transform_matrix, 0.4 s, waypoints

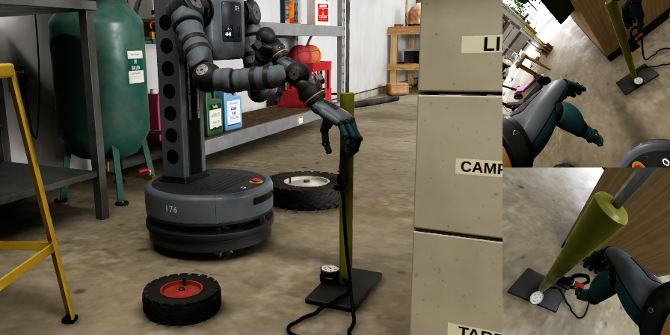R 571 -255 408, 0 7 -100, 100 0 0, 47, tips 15 17 124, 21 78 126, 4 79 125, -12 79 122, -28 81 109. L 322 16 508, 0 0 -100, -100 0 0, 96, tips 15 12 123, 21 -106 124, 4 -106 125, -13 -107 122, -28 -104 102. Camera 1063 -1627 670, -47 86 -21, 88 48 -3
right matrix: 0.001 1.000 0.001 0.571 0.997 -0.002 0.072 -0.255 0.072 0.000 -0.997 0.408; gripper: 0.047; thumb: 0.015 0.017 0.124; index: 0.021 0.078 0.126; middle: 0.004 0.079 0.125; ring: -0.012 0.079 0.122; little: -0.028 0.081 0.109
left matrix: 0.000 -1.000 -0.003 0.322 -1.000 0.000 0.002 0.016 -0.002 0.003 -1.000 0.508; gripper: 0.096; thumb: 0.015 0.012 0.123; index: 0.021 -0.106 0.124; middle: 0.004 -0.106 0.125; ring: -0.013 -0.107 0.122; little: -0.028 -0.104 0.102

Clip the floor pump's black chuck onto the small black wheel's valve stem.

right matrix: 0.002 1.000 0.002 0.570 0.997 -0.002 0.071 -0.245 0.071 0.002 -0.997 0.358; gripper: 0.036; thumb: 0.015 0.023 0.124; index: 0.021 0.070 0.125; middle: 0.004 0.073 0.125; ring: -0.012 0.071 0.122; little: -0.028 0.073 0.109
left matrix: 0.000 -1.000 -0.002 0.322 -1.000 0.000 0.002 0.016 -0.002 0.002 -1.000 0.508
